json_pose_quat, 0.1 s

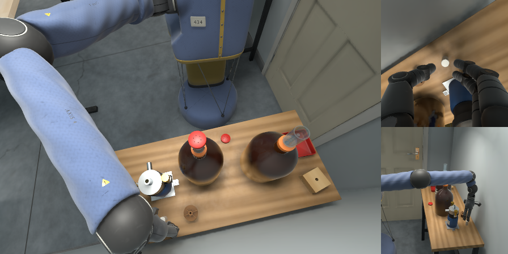R 932 -248 80, 1 0 -100, -43 -90 0, 40, tips 0 -32 176, 15 30 178, -15 30 178. Base. Camera 873 -78 753, -39 -6 -92, 5 99 -9
{"arm": {"position": [0.932, -0.248, 0.080], "rotation": [0.000, -0.976, 0.218, -0.003], "gripper": 0.040, "thumb": [0.000, -0.032, 0.176], "index": [0.015, 0.030, 0.178], "middle": [-0.015, 0.030, 0.178]}, "base": [0.000, 0.000, 0.000]}

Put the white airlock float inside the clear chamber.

{"arm": {"position": [0.934, -0.248, 0.064], "gripper": 0.031, "thumb": [0.000, -0.027, 0.176], "index": [0.015, 0.025, 0.178], "middle": [-0.015, 0.025, 0.178]}}
